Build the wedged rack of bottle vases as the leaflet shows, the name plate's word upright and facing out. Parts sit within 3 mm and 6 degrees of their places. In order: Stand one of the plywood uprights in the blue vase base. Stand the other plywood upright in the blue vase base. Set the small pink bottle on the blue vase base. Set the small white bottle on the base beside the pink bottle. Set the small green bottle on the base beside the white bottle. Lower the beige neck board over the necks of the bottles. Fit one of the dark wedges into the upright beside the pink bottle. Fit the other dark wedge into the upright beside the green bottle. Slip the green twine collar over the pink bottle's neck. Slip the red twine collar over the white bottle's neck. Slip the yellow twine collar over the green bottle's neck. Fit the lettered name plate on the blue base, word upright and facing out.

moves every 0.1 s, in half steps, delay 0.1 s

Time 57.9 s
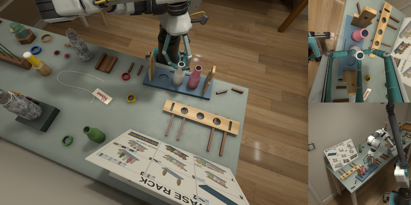C565 R524631352515594470444483419023t500481697i514509697m484508698e426573369

hold
Rt500513497i486490495m516490494
R502500502500500502500t500501500i499500500m500500501
Rt500499500i500501500m499500500
Rt500499500i501501500m499500500
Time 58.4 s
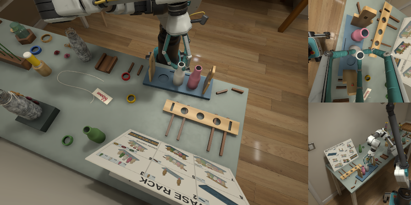C565 R524631352514594470444483419027t500479698i516510698m483509699e426573369

Rt500498499m498500499
Rt500498500i502501500m498501500
Rt500497500i502501500m497501500
Rt500499500m498501500
Rt500498501i504502501m496503501
Rt500498501i505502501m496503501
Rt500497501i504502501
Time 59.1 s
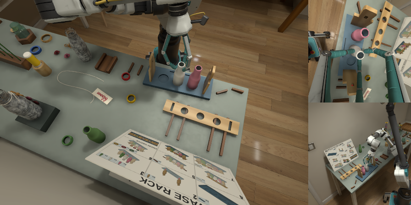C565 R524631352514594470444483419037t500475698i521512699m478512699e426573369

Rt500498501i503502501
hold
Rm499501500
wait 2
R497470512
R489440517t500498500i501501500m499501500e488482521
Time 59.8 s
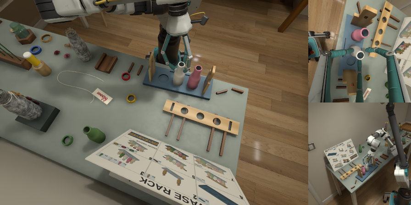C565 R523630352514594470444483419043t500472699i524514700m476514699e426573369

R474410506498508500500e481472534
R457400485498514500500t500499500e475478536
R437412459496520500500e463492537
R421432442496524500500e456506533
R409458433494526500500e448520532
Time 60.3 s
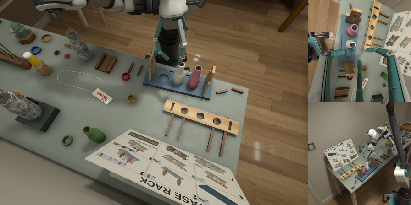C565 R513612347511594467436482425046t500470699i525515700m475515699e420569377

R402478427494526500500e442532531
R398492424492526501500e440536533
R396498422492524501500
R398498424492524503500
R400498424494524502500
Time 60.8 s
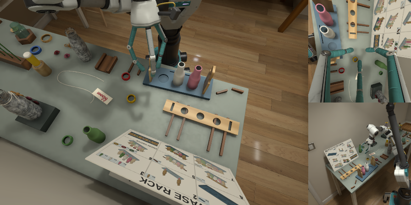C565 R490610330505592462423479440046t500470699i525515700m475515699e408575384

R400500424494526502500
R398504424492526501500
R398510424492526501500e464532525
R400518424492524501500e468532523
R402524425490524501500e471534518
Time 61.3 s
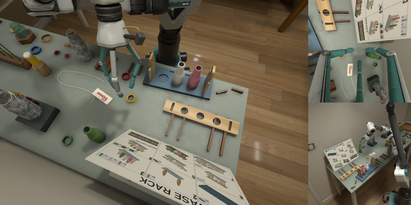C565 R467612312497590458413477456046t500470699i525515700m475515699e401582388

R402532427490524499500e473536516
R404538429490524499500
R409542433490522499500
R423540442492520501500
R442530456494516500500
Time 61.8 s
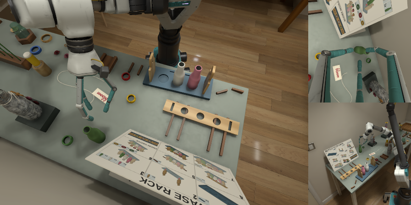C565 R446620296490588453407475473046t500470699i525515700m475515699e396589391

R468516476
R487504491
hold
hold
hold
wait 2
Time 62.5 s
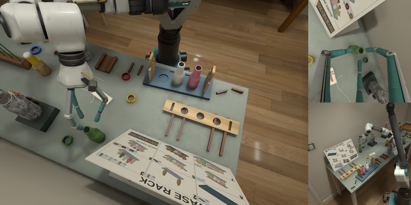C565 R441623293488587452406475477046t500470699i525515700m475515699e396591391

hold
R502496502
R502494502
hold
hold
R504496502
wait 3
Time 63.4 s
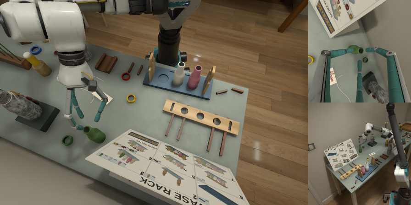C565 R441622293488587452406475477046t500470699i525515700m475515699e396590391

R498520494
R493544485498502498500
R488560477
R490554475
R495534482
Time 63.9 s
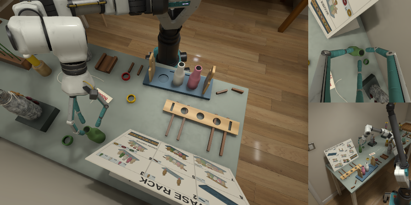C565 R440631289488587452405475478046t500470699i525515700m475515699e395594391

hold
hold
R502498502t500503500i497498500m502499500
Rt500505500i495497500m504498500
Rt500505500
Rt500501500i499499500m500499500
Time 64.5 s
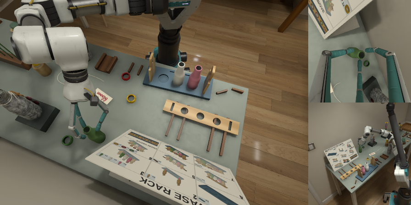C565 R439633288489587452405475478038t500475699i522513700m478513699e395595390

Rt500506499i492495498m507496499
Rt500501500i500499500m501499500
Rt500504499i494497498m505497499
Rt500513496i484491494m515491495
Rt500524492i470483487m529483488
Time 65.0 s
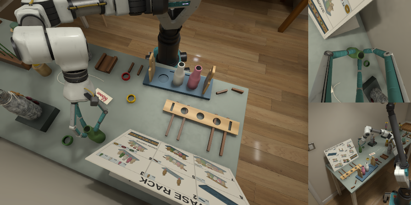C565 R439633288489587452405475478026t500480698i516509698m482510698e395595390

Rt500527489i467481484m534481484
Rt500524491i471483486m532481485
Rt500522493i473484488m528481487
Rt500520493i474485488m527480487
hold
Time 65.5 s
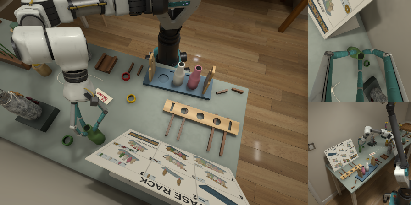C565 R439633288489587452405476478023t500482697i514508698m483511698e395595390

Rt500519494i475486489m527480488
hold
hold
R502468504t500519494i477487490m526481488
R507436508m525482488e512472497
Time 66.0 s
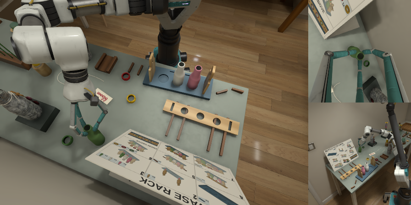C565 R439632288488587452406475478023t500482698i513508698m483510698e395595390

R522406520t500519494i478488491m525483489
R535394535502500500500t500518494i479488491
R546392547
R552394552504500500500
R556398556504500502500m524482489
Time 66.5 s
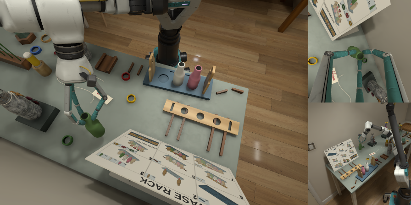C565 R446611295489587453405476478023t500481698i513508698m483510698e399585389

R561402559504500502500
R565414567504500500500e530450496
R572426575504500500500
R578442580504500500500
R585458584504500500500
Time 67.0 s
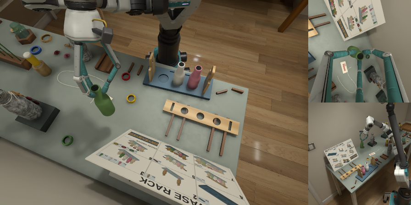C565 R460594309489589455406476477023t500481698i513508698m482510698e406573388

R587474586504500500500
R589486589504500500500
R589492591506500500500e526472494
R589496591e530470494
R589498591506500500500e534468493
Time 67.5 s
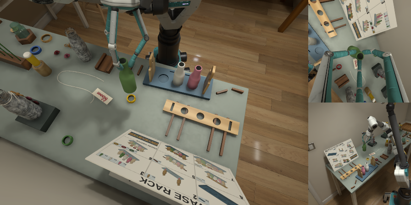C565 R479591328489590458406477476023t500481698i513508698m482510698e413566386

R589498589e537470489
R589500589504500498500e541468491
R587504590504500498500e543468491
R585522586506500500500e541474487
R578542578506500500500e539482483
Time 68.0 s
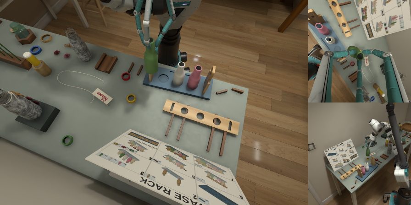C565 R498593347489591460405478476023t500481698i513508698m482510698e424557384

R563570561506500500500e526500478
R546592545506500500500e512516473
R526610528506500500500t499518494i480488492m525482488e498532468
R513614515e486538471
R505600508504500498500
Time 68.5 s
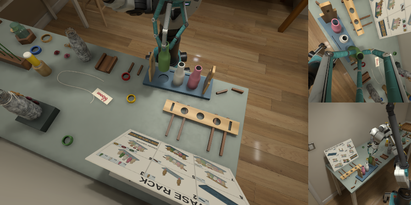C565 R507613357489592463405479475023t500481698i513508698m482510698e428559379

R502578504
R502546502
hold
R502504504t499518494i481488492m526482488
hold
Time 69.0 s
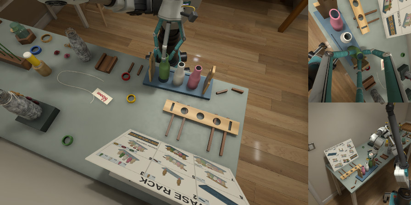C565 R507624357490593464405480475023t500481698i513508698m482510698e427563376

hold
hold
R502496502
Rt499519494i482488492m526482487
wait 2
R502514502
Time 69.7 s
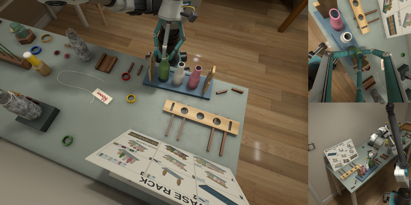C565 R507624357490593464405480475023t500481698i514507698m483510698e427563376

R500530500498500502500
R500538500
R502534502
R502520504t499520494i482490493m526481488
Rt499520494m526481487
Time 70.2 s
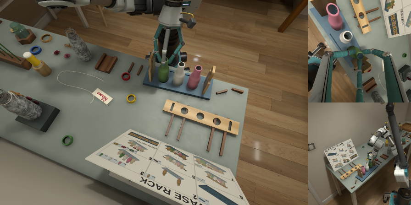C565 R507630357489593464405479475023t500481698i514507698m483510698e427565374

Rt499519494m525481488
Rt499518494m524482489
hold
Rt499519494i482490493m525481488
Rt499520493m526480487
Rt499519494m525480488
Rt499518494m524481488
Rt499519494
Rt499519494m525480488
Rt499520493m525480487
Rt499510497i491495497m513489495
Rt500500501i500500501m500500501
Rt500499500i501500500m499500500
Rt500499500i501500500m499500500
Rt500498499i501501499m498500499
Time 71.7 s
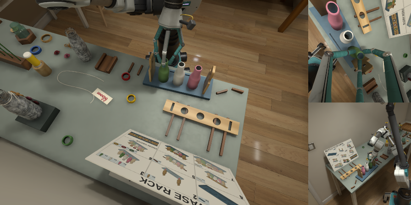C565 R507631357489593464405479475027t500479699i516508699m482511698e427566374

R502500502t500498500i501501500m498501500
Rt500494500i506504500m495503500
Rt500495501i507504501m496503501
Rt500496501i506504501m497502501
Rt500499501m498501501
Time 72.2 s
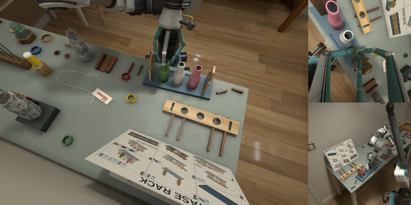C565 R507631357489593464405479475041t500473699i523512699m477514699e427566374

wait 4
R500500502
hold
hold
R502498502
hold
